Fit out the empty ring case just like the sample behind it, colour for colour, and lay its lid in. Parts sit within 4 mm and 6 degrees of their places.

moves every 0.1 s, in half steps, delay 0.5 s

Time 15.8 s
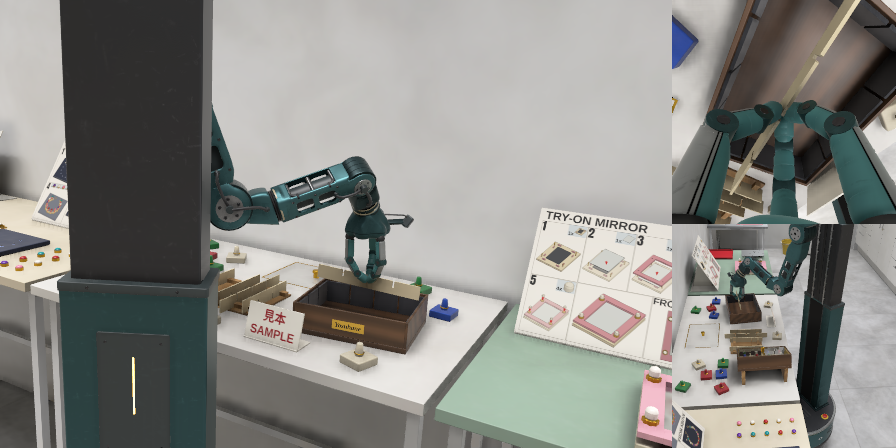C513 R524605580507600498464501407000t500490652i506504652m494504652e451562550

R501508498i487485488m513486489
R502504501i487485488m512486489
R500504503i487485489m512486489
R502502504i487485489m512486490
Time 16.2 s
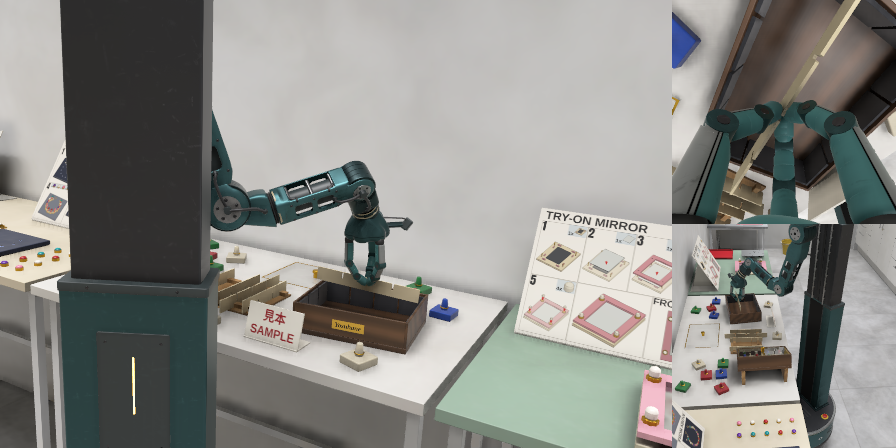C513 R524606580507600501465503406000t500490652i506504652m494504652e450562550

R504500505i487485489m512486490
R504500505i487485489m512486490
R503502502i487485489m512486490
R503504500i487485489m512486490
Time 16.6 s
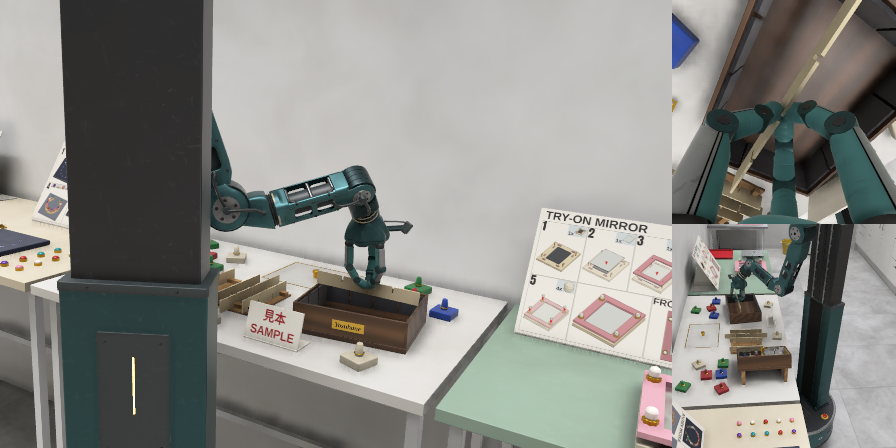C513 R524608580508600502466504406000t500490652i506504652m494504652e449563550

R500506500500500497500i488485489m511486490
R497508500499500494500i488485489m511486490
R497510500498500493500i488485489m511486490
R496508499496500495500i488485489m511486490
